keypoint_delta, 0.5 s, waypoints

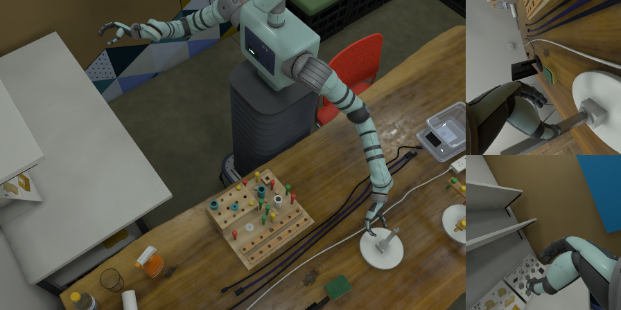R -550 1268 1284, -81 22 -55, -58 -15 80, 42, tips 13 12 104, 18 67 105, 3 67 105. L 539 1678 613, 44 58 -68, 85 -1 53, 46, tips 13 -10 105, 17 -68 105, 4 -69 106. Base. Camera 1809, -2 87 50, 100 3 0

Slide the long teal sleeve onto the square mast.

R500501500502500497497499504i500500500m500500500 L374460526460575598492569575t500500500i500500500m500500500 B500500500
